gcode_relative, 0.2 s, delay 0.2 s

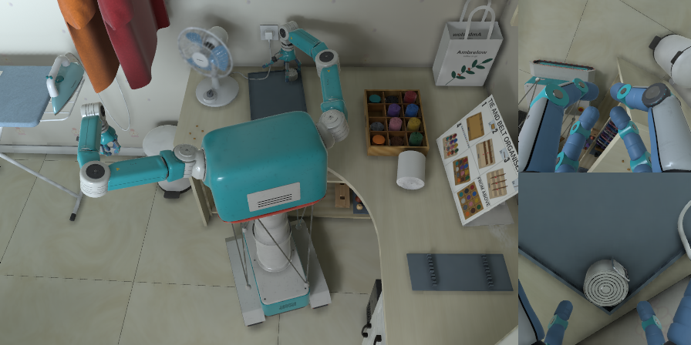R 626 -249 80, -6 11 -99, 97 -23 -9, 126, tips 0 -105 99, 104 0 100, 0 58 123, -58 0 124. L 278 558 197, -1 1 -100, 60 80 0, 20, tips 0 17 123, 17 0 123, 0 -17 123, -17 0 123. Base. Camera -1008 176 1621, 58 -9 -81, -24 -97 -7

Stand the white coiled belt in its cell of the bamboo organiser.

T1 G91 G1 X0.3 Y-0.4 Z-14.3
T2 G91 G1 X0.0 Y0.0 Z0.0 A0.0 B0.0 C0.0 S19.7
